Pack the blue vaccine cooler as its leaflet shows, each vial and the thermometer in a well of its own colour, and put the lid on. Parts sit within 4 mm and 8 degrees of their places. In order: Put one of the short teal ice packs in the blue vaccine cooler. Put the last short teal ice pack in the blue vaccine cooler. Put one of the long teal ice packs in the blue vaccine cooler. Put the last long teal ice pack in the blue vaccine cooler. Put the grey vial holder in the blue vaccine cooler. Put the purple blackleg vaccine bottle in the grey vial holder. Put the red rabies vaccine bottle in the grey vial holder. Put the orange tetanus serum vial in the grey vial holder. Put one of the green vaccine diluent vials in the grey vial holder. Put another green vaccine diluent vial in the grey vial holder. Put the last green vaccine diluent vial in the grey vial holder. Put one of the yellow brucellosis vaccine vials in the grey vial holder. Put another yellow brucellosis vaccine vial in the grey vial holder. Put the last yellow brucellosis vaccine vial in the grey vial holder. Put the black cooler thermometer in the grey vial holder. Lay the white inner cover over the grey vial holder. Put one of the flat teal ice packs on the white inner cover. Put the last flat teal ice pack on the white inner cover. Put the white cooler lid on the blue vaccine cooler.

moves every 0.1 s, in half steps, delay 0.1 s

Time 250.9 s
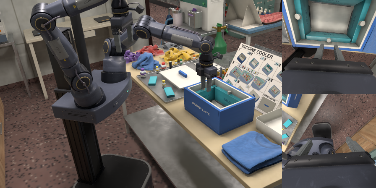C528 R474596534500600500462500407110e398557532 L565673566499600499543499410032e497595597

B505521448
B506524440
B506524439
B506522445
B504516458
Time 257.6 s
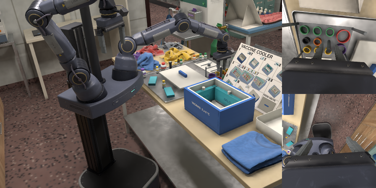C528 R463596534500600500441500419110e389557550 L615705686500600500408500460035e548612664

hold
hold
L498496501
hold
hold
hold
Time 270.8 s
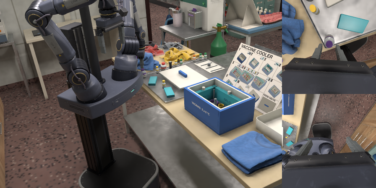C528 R463596534500600500441500419110e389557550 L484699714500600500494500400042e470565700

L499526498
L500522500
L499512498
hold
hold
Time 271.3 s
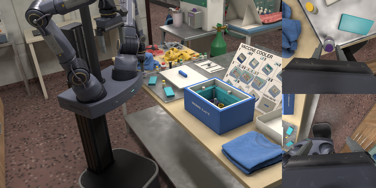C528 R463596534500600500441500419110e389557550 L484704714500600500494500400042e473568705

L498500501498500501460
L500500500498500501460
L500500500500500500460
L499498498500500500462
hold
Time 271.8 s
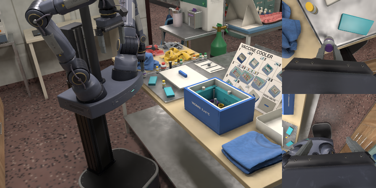C528 R463596534500600500441500419110e389557550 L484704714500600500494500400024e473568705

hold
L500500500
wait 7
L500500500
hold
hold
L499474498
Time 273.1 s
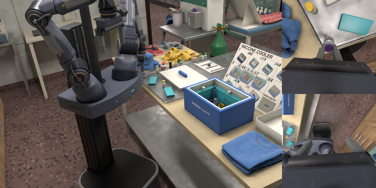C528 R463596534500600500441500419110e389557550 L484704714499600500494500400024e473568705

L502450499
L505444498
L511452495501498497500
L515456495
L515456495
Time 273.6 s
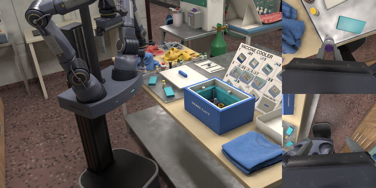C528 R463596534500600500441500419110e389557550 L486691713500600500495500400024e470559691

L517458494
L524464489498498501500e514482454
L530470484498496501500e495488469
L534472483e474492481
L533472485500498500500e462494489
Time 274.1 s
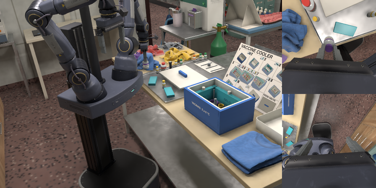C528 R463596534500600500441500419110e389557550 L493683710499600500497500400024e471555681

L544470480500496500500
L565468464499492498500
L584468447499490498500
L589474435500490500500
L588480427500490500500
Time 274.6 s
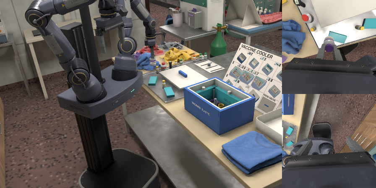C528 R463596534500600500441500419110e389557550 L510675700499600500504500400024e467555679

L584482423499490498500
L578482416499490498500
L572482412499490498500
L568482408497488499500
L563482406497488499500
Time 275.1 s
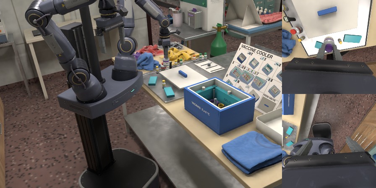C528 R463596534500600500441500419110e389557550 L530671679500600500514500401024e476555680

L561482402498490501500
L555484403500490500500
L554484401499490498500
L551482400499490498500
L550482401498488501500
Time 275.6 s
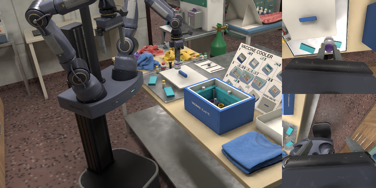C528 R463596534500600500441500419110e389557550 L544667655500600500522500402024e490557676

L551482400497488499500
L550484403499490498500
L550482403499490498500
L551482400500490500500e555516442
L553482404500490500500
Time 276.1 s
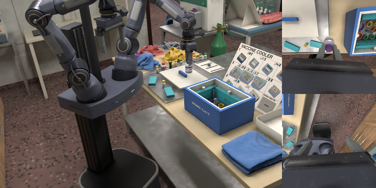C528 R463596534500600500441500419110e389557550 L557663629500600500532500405024e506561665

L555484407499490498500
L559486407497488499500
L561498411497488499500
L565516416499490498500
L560540429499492498500
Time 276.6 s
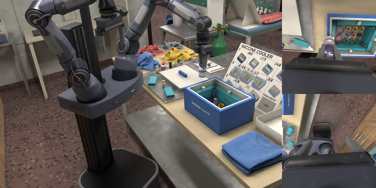C528 R463596534500600500441500419110e389557550 L575662602499600499542500409024e520570647

L547570448500494500500
L531592471499496498500
L515604489499498498500
L503600501
L497580503
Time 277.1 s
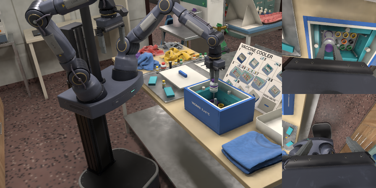C528 R463596534500600500441500419110e389557550 L582685594499600499545500411024e531583636

L497552503
L497524503
hold
hold
L498498501
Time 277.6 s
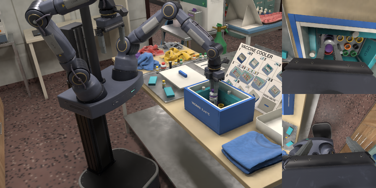C528 R463596534500600500441500419110e389557550 L582692594500600499545499411024e533586635

L500500500
L501506502
L500510504
L499512503
L498512501
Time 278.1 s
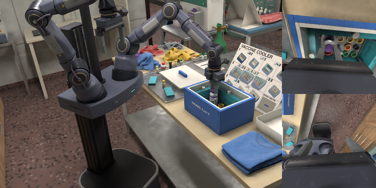C528 R463596534500600500441500419110e389557550 L582693594500600499545499411024e534588634

L498514501
L498516501
L498518501
L498516501
hold
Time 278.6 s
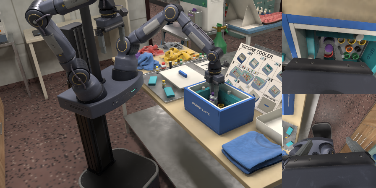C528 R463596534500600500441500419110e389557550 L582699594500600499545499411024e535590633

hold
hold
hold
L498500501500500500515
L498500501500500500511
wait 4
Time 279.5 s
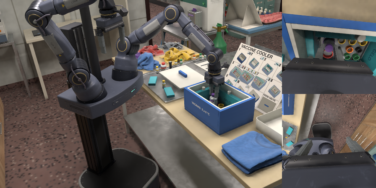C528 R463596534500600500441500419110e389557550 L582699594500600499545500411035e535590633

L498492501
L498474501
L499454503
L497434503
L493420514
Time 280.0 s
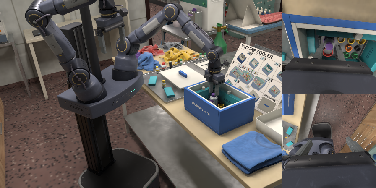C528 R463596534500600500441500419110e389557550 L582693595500600499545499411035e532586635

L484410533
L475418557e463444559
L463444578
L458470596
L454492602
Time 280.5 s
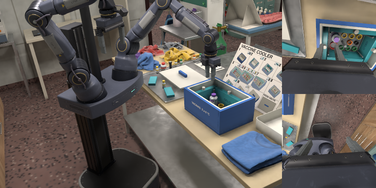C528 R463596534500600500441500419110e389557550 L575674610500600499545499411035e522572649

L454502602
L453508600
L452510603
L452512603
L454512602500500500503
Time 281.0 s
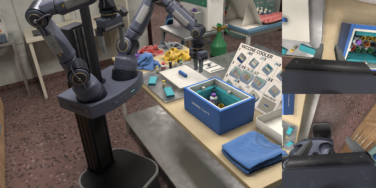C528 R463596534500600500441500419110e389557550 L565676634500600499545499411035e512565664

L455510599
L452510603501500502504
L452510603
L452512603
L453512600502500499500
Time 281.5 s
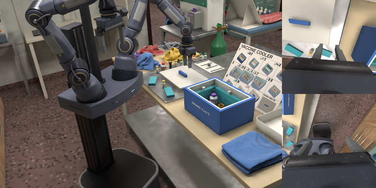C528 R463596534500600500441500419110e389557550 L552679664500600499545499411039e502561674

L453512600
L452510603
L454510602500500500503
L453512600
L453512600
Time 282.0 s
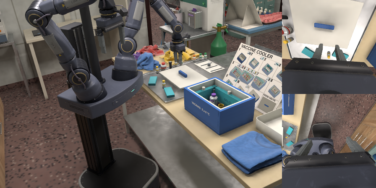C528 R463596534500600500441500419110e389557550 L540683690500600499545499411039e497560679

L453510600
L454510602
L452512603
L453516600
L453522600
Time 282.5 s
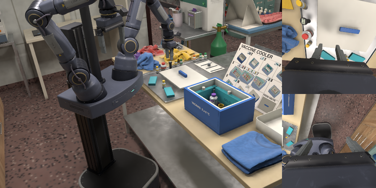C528 R463596534500600500441500419110e389557550 L528686716500600499545499411042e499563684

L458528591502500499500
L468534569
L479534545
L489520520
hold
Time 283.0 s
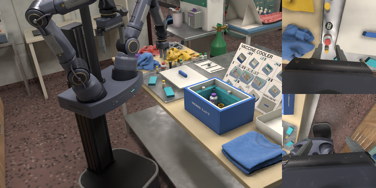C528 R463596534500600500441500419110e389557550 L521694732500600499545499411042e504570693

hold
hold
hold
L500516500
L500532500
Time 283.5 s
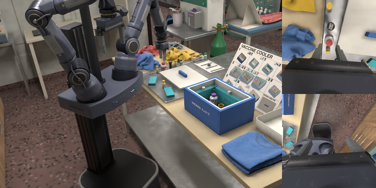C528 R463596534500600500441500419110e389557550 L521694732500600500545500411042e505570693

L499538498
L499530498
L499524498
L498520501
L497512499
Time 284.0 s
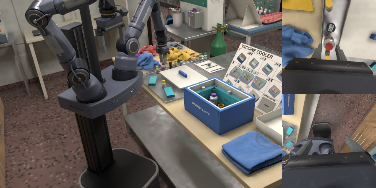C528 R463596534500600500441500419110e389557550 L522703732500600500545500411042e509576698

hold
hold
L500498500500500500460
L500498500500500500460
L498498501500500500460
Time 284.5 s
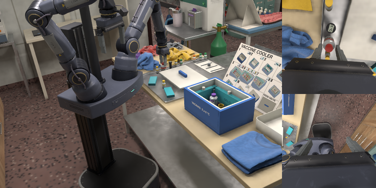C528 R463596534500600500441500419110e389557550 L522704732500600500545500411026e509576698

L497498499500500500467
hold
hold
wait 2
L498472501
L501444497
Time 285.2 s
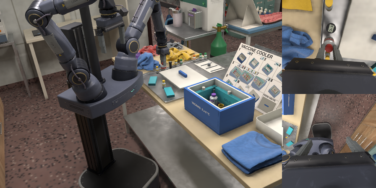C528 R463596534500600500441500419110e389557550 L522702732500600500545500411024e508575697

L504418480
L509408461
L520418434
L528446411
L534464395
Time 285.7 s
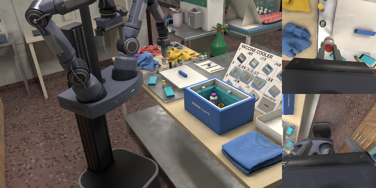C528 R463596534500600500441500419110e389557550 L527682717500600500545500411024e496561683

L535476392
L535480392
L535480392
L535480392
L535480392
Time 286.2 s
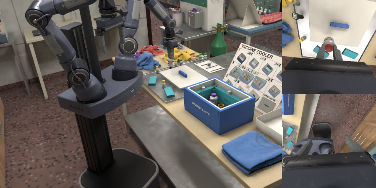C528 R463596534500600500441500419110e389557550 L536677689500600500545500411024e488557679

L536480390
L535480388
L534480390
L535480392
L535480392
